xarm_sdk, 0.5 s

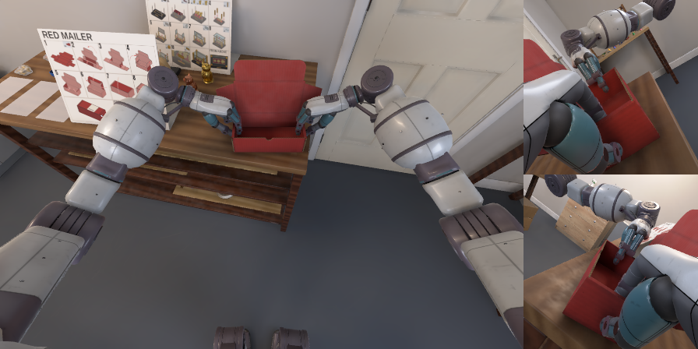R 735 -128 821, 0 36 -93, -3 93 36, 0, tips 22 47 151, 24 71 154, 9 57 79. L 731 115 821, 2 -39 -92, 2 92 -39, 0, tips 23 -46 151, 24 -73 153, 9 -56 78. Base. Camera 212 2 1344, 54 2 -84, 3 -100 0
right.set_servo_cartesian([735.4, -127.7, 821.3, 158.8, 0.5, -178.1])
right.set_gripper_position(0)
right.move_thumb(22.0, 46.9, 151.5)
right.move_index(24.3, 71.1, 154.2)
right.move_middle(8.9, 57.1, 78.6)
left.set_servo_cartesian([730.8, 114.7, 821.3, -157.3, 1.4, 179.5])
left.set_gripper_position(0)
left.move_thumb(23.4, -46.3, 151.1)
left.move_index(24.4, -73.1, 153.4)
left.move_middle(8.7, -56.2, 78.5)
base.move(0.0, 0.0, 0.0)

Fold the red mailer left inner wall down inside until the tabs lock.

right.set_servo_cartesian([735.5, -126.7, 816.2, 158.4, 0.0, -178.1])
right.move_thumb(25.0, 68.3, 142.8)
right.move_index(28.0, 49.3, 144.8)
right.move_middle(8.9, 56.1, 78.8)
left.set_servo_cartesian([731.8, 113.6, 794.0, -157.8, 0.7, 179.5])
left.move_thumb(22.4, -49.4, 150.6)
left.move_index(25.2, -68.1, 152.2)
left.move_middle(8.8, -55.5, 79.0)
base.move(-0.1, 0.0, 0.0)
